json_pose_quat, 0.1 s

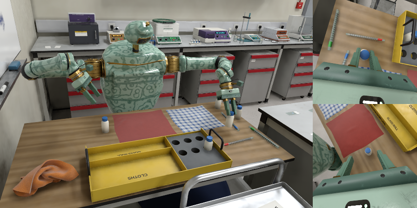R 396 -260 986, 19 54 -82, 94 -35 -1, 71. L 588 392 919, 57 0 -82, 1 -100 1, 26. Base. Camera 1433 -330 1462, -84 31 -44, 32 95 5
{"right": {"position": [0.396, -0.260, 0.986], "rotation": [0.174, -0.784, -0.544, -0.245], "gripper": 0.071}, "left": {"position": [0.588, 0.392, 0.919], "rotation": [0.001, 0.954, 0.008, 0.299], "gripper": 0.026}, "base": [0.000, 0.000, 0.000]}

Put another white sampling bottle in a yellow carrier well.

{"right": {"position": [0.396, -0.260, 0.985]}, "left": {"position": [0.591, 0.373, 0.954], "gripper": 0.023}}
